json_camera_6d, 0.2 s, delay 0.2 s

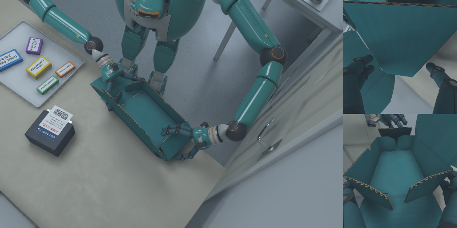R -165 -67 1199, 56 82 10, -73 54 -42, 126, tips 0 -93 134, 12 92 135, -12 86 139. L 5 111 1110, -90 24 37, 40 80 45, 106, tips 0 63 146, 12 -61 147, -12 -61 147. Base. Camera 1963, 17 -42 -89
{"right": {"position": [-0.165, -0.067, 1.199], "rotation": [0.400, -0.164, -0.902, -0.726, 0.544, -0.420], "gripper": 0.126, "thumb": [0.000, -0.093, 0.134], "index": [0.012, 0.092, 0.135], "middle": [-0.012, 0.086, 0.139]}, "left": {"position": [0.005, 0.111, 1.110], "rotation": [0.191, -0.554, 0.810, 0.397, 0.799, 0.452], "gripper": 0.106, "thumb": [0.000, 0.063, 0.146], "index": [0.012, -0.061, 0.147], "middle": [-0.012, -0.061, 0.147]}, "base": [0.000, 0.000, 0.000]}

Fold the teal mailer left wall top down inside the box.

{"right": {"position": [-0.162, -0.066, 1.199], "rotation": [0.400, -0.164, -0.901, -0.726, 0.544, -0.422], "gripper": 0.126, "thumb": [0.000, -0.091, 0.135], "index": [0.012, 0.090, 0.136], "middle": [-0.012, 0.084, 0.141]}, "left": {"position": [0.004, 0.111, 1.110], "rotation": [0.192, -0.554, 0.810, 0.397, 0.798, 0.453], "gripper": 0.106, "thumb": [0.000, 0.063, 0.146], "index": [0.012, -0.062, 0.147], "middle": [-0.012, -0.061, 0.146]}, "base": [0.000, 0.000, 0.000]}
